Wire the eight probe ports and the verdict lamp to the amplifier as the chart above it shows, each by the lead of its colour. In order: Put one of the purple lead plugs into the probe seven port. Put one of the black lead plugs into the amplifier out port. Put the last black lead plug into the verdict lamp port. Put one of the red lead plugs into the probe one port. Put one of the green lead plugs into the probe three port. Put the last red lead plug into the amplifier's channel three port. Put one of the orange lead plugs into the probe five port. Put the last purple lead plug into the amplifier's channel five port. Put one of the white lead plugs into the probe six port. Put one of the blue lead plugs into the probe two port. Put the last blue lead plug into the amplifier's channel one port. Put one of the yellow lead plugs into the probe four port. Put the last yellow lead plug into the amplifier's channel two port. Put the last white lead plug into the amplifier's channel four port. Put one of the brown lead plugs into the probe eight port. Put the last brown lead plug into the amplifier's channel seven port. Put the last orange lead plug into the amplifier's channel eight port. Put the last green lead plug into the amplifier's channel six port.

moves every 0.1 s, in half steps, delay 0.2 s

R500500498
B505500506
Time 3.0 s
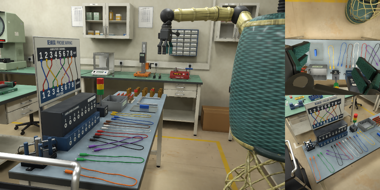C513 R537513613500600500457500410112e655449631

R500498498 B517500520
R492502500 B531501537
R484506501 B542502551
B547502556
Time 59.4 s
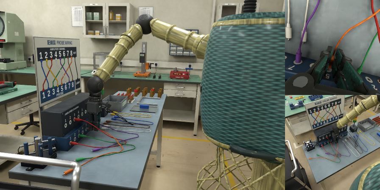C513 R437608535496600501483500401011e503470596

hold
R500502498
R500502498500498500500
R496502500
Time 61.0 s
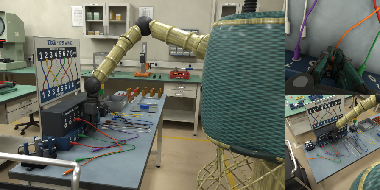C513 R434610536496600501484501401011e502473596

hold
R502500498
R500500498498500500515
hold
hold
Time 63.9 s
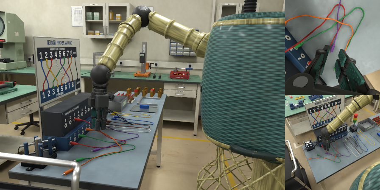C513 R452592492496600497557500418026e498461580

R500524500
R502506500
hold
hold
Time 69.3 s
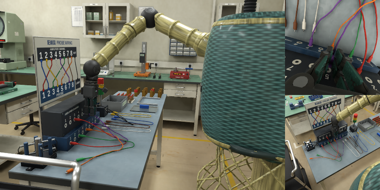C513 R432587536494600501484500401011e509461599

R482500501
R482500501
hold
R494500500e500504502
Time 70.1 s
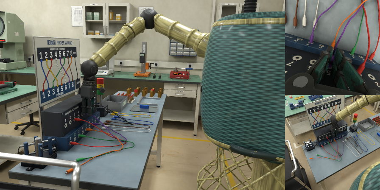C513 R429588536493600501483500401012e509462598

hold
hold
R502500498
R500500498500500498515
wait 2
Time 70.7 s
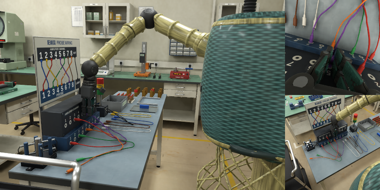C513 R429588536493600501483500401012e509462599

hold
R502496500
R510480500
R522466507e525478517
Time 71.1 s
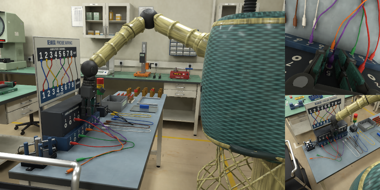C513 R429588536494600501483500401027e508462598

R541466529500498500500e543478537
R556476556500496500500e558482554
R562488570500496498500e564488562
R562500574500496498500e562498562
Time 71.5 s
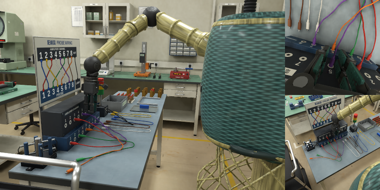C513 R434582539493600501484500401027e514458603

R558518568500496498500e554508556
R548538558500496498500e537520543
R529566535e503530520
R510584510500498498500e474536499
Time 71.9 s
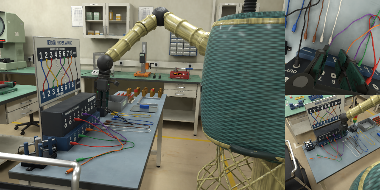C513 R448582554494600500487499401027e528457616

R502574500e468534491
R500550498e476526493
R502522498e488514496
Re496504498
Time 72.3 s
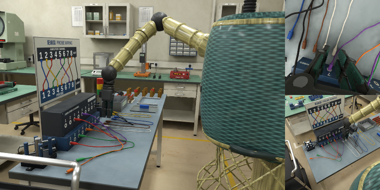C513 R451598559495600500489500401027e525465618

hold
hold
R500500500
hold
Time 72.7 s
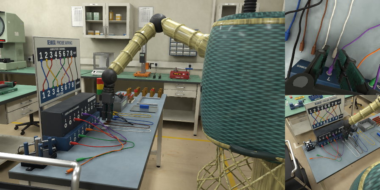C513 R451601559495600500489500401027e524466618

R502508506500500500492
R505524516
R505540518
R504548510e486526500
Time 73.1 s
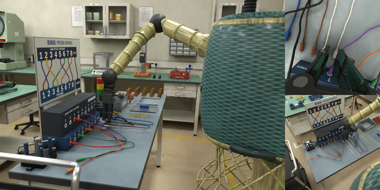C513 R452603560495600500489500401018e524467618

R500538494e482522493
R499518476e480510487
R497504470e481502483
R497506474e483502483
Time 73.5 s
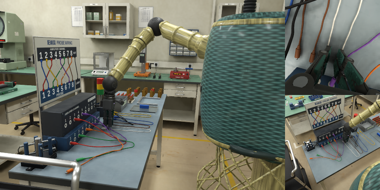C513 R452612561495600500489500401019e521472618

R499514482e484508488
R500520492e488512494
R500518498e492512498
hold
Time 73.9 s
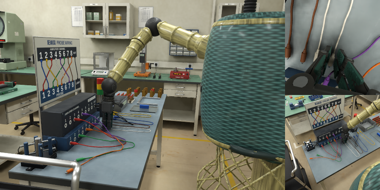C513 R452614556495600500489500401019e517472614

R500502500
hold
hold
R500502500500500500481
hold
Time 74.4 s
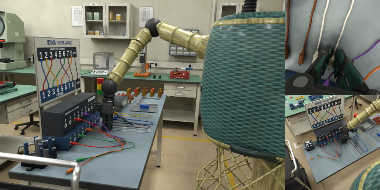C513 R452615556495600501489500401019e516474614

hold
hold
hold
hold
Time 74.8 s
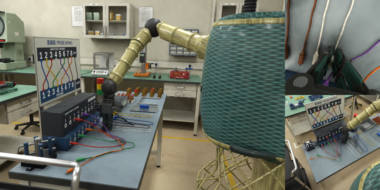C513 R452616556495600501489500401011e516474614

R520498497
R538490495
R534466495e526474513
R516444495e530468513
R483440483500502498500e508472494
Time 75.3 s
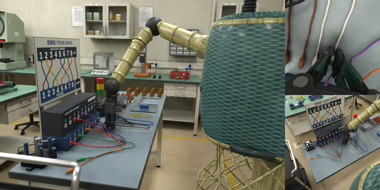C513 R457614556494600501489500401011e518472615

R451454468500506498500e481484473
R427482454500508500500e455502455
R424508452500508500500e442520448
R447526470e455526465
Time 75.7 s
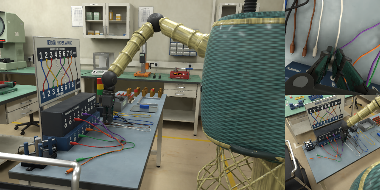C513 R451603551495600500486500401011e520466614

R476532489e475526483
R494526500500500502500e488520496
R498514500
R498506498
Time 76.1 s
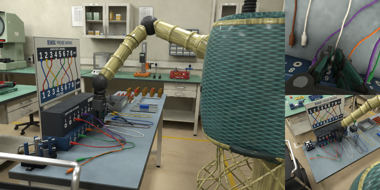C513 R441608546496600501483500401011e510471606

hold
hold
hold
R490500502
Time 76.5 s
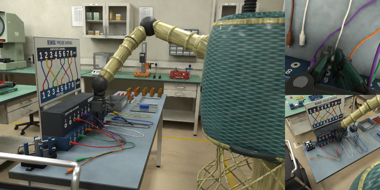C513 R441610545495600501483500401011e509473605

R480500501
R480500501
R484500503
R482500503
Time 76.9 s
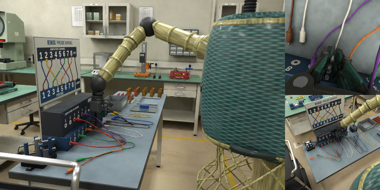C513 R438610546496600501483500401011e508473605

R482500503
R482500501
R486500502
R496500500
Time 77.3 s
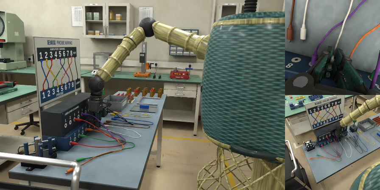C513 R436610546496600501483500401011e508474604

R500500500
R502500498
R504500498
hold
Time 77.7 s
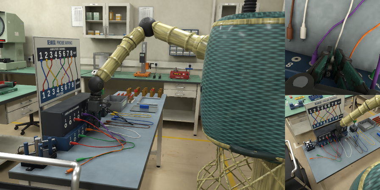C513 R436610546495600501483500401011e507474604

hold
hold
R502500498500500500515
hold
hold
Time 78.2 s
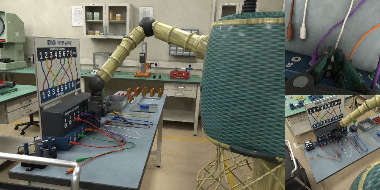C513 R436610546495600501483500401011e508473604

hold
R500496500
R500476500e510496510
R502454500
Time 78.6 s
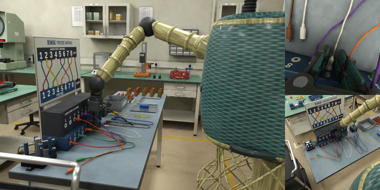C513 R436610546495600501483500401027e508473604

R504432500
R504414498e532454511
R504408500e538454515
R508412510e539458517
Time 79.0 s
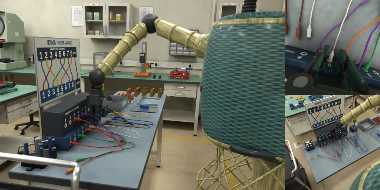C513 R437598546495600501483500401027e511468606

R515436540500502498500e549472534
R522466573500504498500e557488548
R527488593500506500500e560500556
R529496597500506500500e562506556
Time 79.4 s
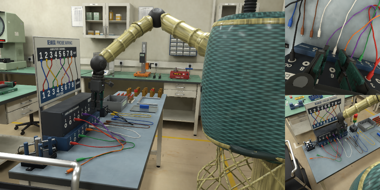C513 R439582552495600501482500402027e521460611

R529498597500506500500e562510554
R529500597502506498500e562512552
R529500597502506498500e561512548
R527500597502506500500e563512544
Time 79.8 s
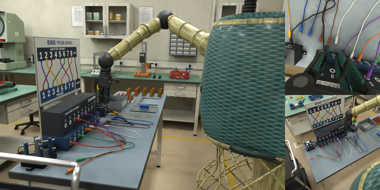C513 R446581574495600500478499403027e535461624

R527498599502506500500e563514542
R529502597502506500500e561518540
R525514589500506500500e551522534
R524534579500506500500e537528527
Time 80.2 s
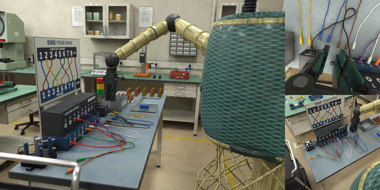C513 R452581596495600501473500404027e550464634

R514562548502504500500e506532514
R505584516e476536503
R500576500
R500552496
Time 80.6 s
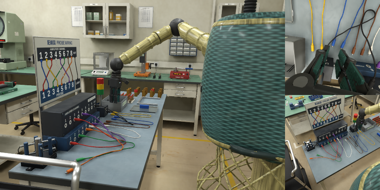C513 R457591610495600501470500405027e557470640

R502524496
R502506498500500500500
hold
hold
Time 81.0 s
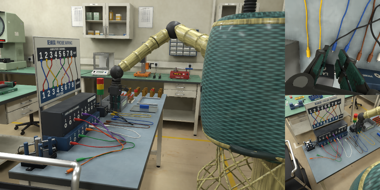C513 R457601610495600502470500405027e552475640

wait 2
R500498498
hold
R500498498
R500498498
hold
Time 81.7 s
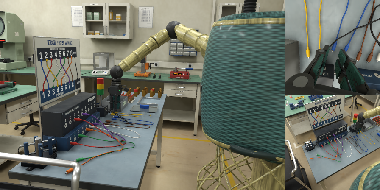C513 R457601610495600502470500405027e552475640

R500500494500500500490
R497510478
R495524462
R495536464e466512487
R499542478e474520493
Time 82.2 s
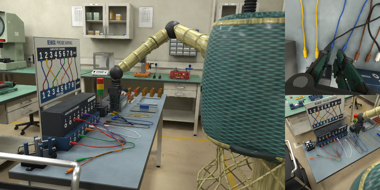C513 R456603607495600501470500405017e550474639

R510534496
R520516511
R526504515
R530502515
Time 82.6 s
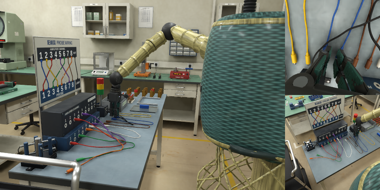C513 R457611604495600502470500405017e545477637

R526506513
R518510509
R508518504
R502522500
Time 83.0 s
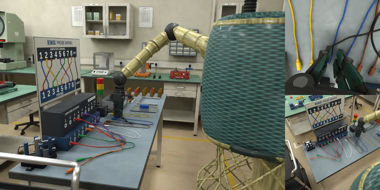C513 R462612607495600501470500405017e550478640

R500514500
Re500508502
hold
hold
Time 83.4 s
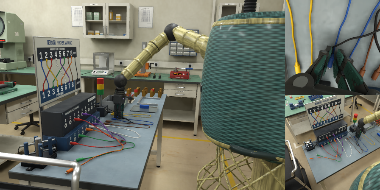C513 R463615607495600502470500405016e549479640

hold
hold
hold
hold
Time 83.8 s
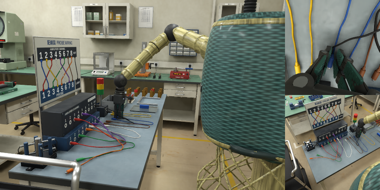C513 R463615607495600502470500405016e550479640

R502506500500500500484
hold
hold
hold
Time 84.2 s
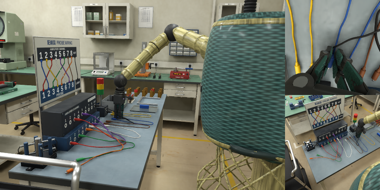C513 R463615608495600502470500405012e550479640

hold
hold
R502480498
R502452498e526480507
R500418498e540470509
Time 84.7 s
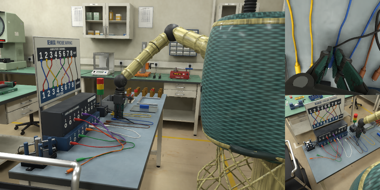C513 R463615608495600502470500405012e550479640

R500396498e546462507
R498390496500498500500e544458503
R494394486500496498500e532458497
R487420454500496498500e499462484
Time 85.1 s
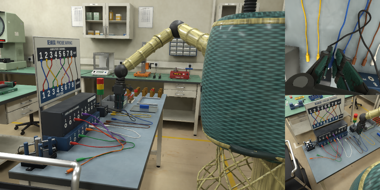C513 R463596607494600502470500405012e558473642

R476452421500496498500e463464471
R471478401e437470460
R471494393500496500500e431474456
R471500391e427478452
